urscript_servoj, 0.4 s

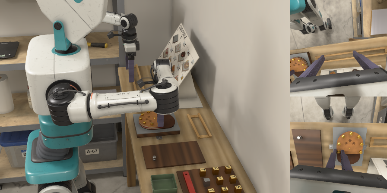R joints 96 14 -100 96 -84 81 -88, 419 -6 56, 0 0 -100, 18 98 0, 19. L joints 109 75 -99 127 100 -95 49, 344 315 127, 0 0 -100, 5 100 0, 120. Torso joints 385. Base. Camera 102 -1215 957, 17 83 -53, 98 -20 0
servoj([1.6831, 0.2403, -1.7456, 1.6744, -1.4745, 1.4140, -1.5417]) # right
rq_move(217) # right
servoj([1.9036, 1.3158, -1.7283, 2.2124, 1.7386, -1.6522, 0.8469]) # left
rq_move(15) # left
set_torso([0.385])
set_base([0.000, 0.000, 0.0000])

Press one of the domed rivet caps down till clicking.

servoj([1.6987, 0.2427, -1.7317, 1.6782, -1.4588, 1.4296, -1.5412]) # right
set_base([0.000, 0.000, -0.0002])
